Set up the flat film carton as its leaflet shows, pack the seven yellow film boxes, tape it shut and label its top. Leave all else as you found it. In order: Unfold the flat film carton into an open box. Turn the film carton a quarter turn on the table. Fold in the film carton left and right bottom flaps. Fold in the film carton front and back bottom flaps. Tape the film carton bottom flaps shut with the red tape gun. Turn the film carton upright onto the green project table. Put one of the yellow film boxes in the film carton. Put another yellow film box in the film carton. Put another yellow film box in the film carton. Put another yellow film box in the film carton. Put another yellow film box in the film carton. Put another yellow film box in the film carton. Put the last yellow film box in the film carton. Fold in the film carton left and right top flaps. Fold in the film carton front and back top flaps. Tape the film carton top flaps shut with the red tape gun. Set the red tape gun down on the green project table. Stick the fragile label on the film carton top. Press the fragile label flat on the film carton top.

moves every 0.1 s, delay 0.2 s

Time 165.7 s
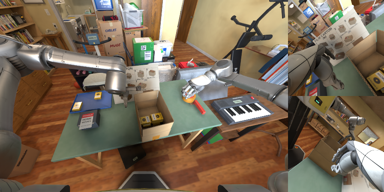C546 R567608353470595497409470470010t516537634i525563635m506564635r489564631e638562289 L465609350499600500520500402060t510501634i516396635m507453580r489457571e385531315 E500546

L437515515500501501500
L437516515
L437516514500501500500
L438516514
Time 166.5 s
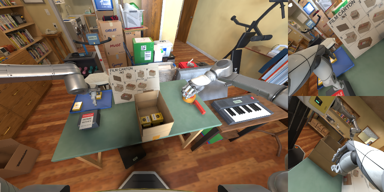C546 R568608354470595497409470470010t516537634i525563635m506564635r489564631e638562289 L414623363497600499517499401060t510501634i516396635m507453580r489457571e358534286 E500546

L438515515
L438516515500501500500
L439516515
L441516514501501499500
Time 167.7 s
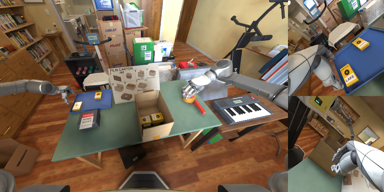C546 R568608354470595497409471470010t516537634i525563635m506564635r489564631e638562289 L358638377498600499513500401060t510501634i516396635m507453580r489457571e353544278 E500546

hold
L502499499
L503499499
L503499499
hold
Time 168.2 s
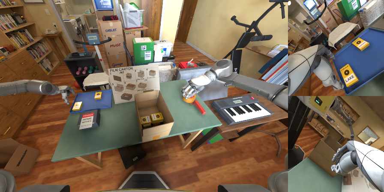C546 R568608354470595497409470470010t516537634i525563635m506564635r489564631e638562289 L358638378498600499513500401060t510501634i516396635m507453580r489457571e353544278 E500546

hold
hold
L501506499500499500500
L501516500
L501528500500498500500e506515513
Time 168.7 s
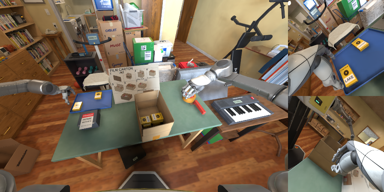C546 R568608354470595497409470470010t516537634i525563635m506564635r489564631e638562289 L358638378498600499513500401060t510501634i516396635m507453580r489457571e353545278 E500546

L501536500e508518517
L501536500e508521515
L501532499501499501500e507520511
L501524498
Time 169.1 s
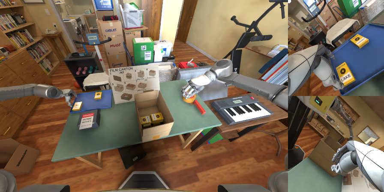C546 R568608354470595497409471470010t516537634i525563635m506564635r489564631e638562289 L359651378498600499515499401060t510501634i516396635m507453580r489457571e356551283 E500546

L501515499
L501508499
hold
L501499499500500500500
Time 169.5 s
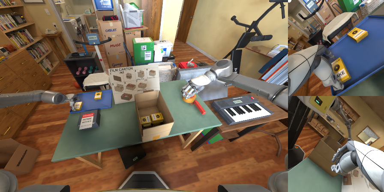C546 R568608353470595497409471470010t516537634i525563635m506564635r489564631e638562289 L359660378498600500516500401060t510501634i516396635m507453580r489457571e357556285 E500546

Lt500499500i500502500
Lt501496500i500505500
L500499499i500505500
Lt501496500i500505500
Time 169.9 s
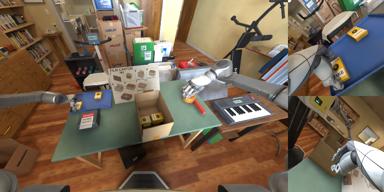C546 R568608354470595497409470470010t516537634i525563635m506564635r489564631e638562289 L359660378498600500516500401059t510501634i516398635m507453580r489457571e357556285 E500546

Lt501496500i500505500
Lt501495500i500505500
Lt500497500i500503500
Lt500491501i501509501m500500497r500500498
L501499499t500486500i501514500r500500497
Lt500485500i501515500m500500496r500500497
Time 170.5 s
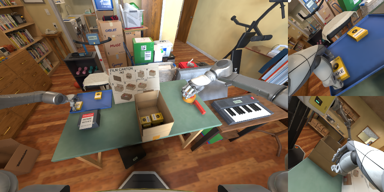C546 R568608354470595497409470470010t516537634i525563635m506564635r489564631e638562289 L358660378498600500516500401052t511496634i516404635m507453580r489457571e357557285 E500546

Lt501484500i501515500m500500497r500500497
Lt501484500m500500497r500500497
Lt500484500m500500497r500500497
L501498499t500484500m500500497r500499497
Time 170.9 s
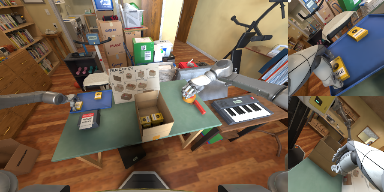C546 R568608354470595497409470470010t516537634i525563635m506564635r489564631e638562289 L358660378498600500516500401050t511495634i517405635m507453575r489457566e357557285 E500546

L501496499t500484500m500500497r500499497
L501487499t500484500i500515500m500500497r500499497
L501477498t500484500m500500497r500499497
L501465499t500485500m500499497
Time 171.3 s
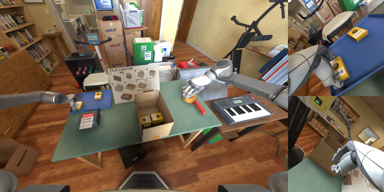C546 R568608353470595497409470470010t516537634i525563635m506564635r489564631e638562289 L359659378498600500516500401050t511495634i517404636m507453571r489456563e357555285 E500546

L501458498t501485500r500499499
L501461499t501485500r500498499
L501471499t501485500m500499499
L501484499t501485500
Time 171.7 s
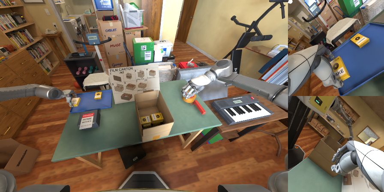C546 R568608354470595497409470470010t516537634i525563635m506564635r489564631e638562289 L359644378497600500516500401051t511495634i516404635m507452568r489454560e354546281 E500546

Lt501485500
Lt501485500
Lt501485500
L503498498t501485500
L513495496t501485500
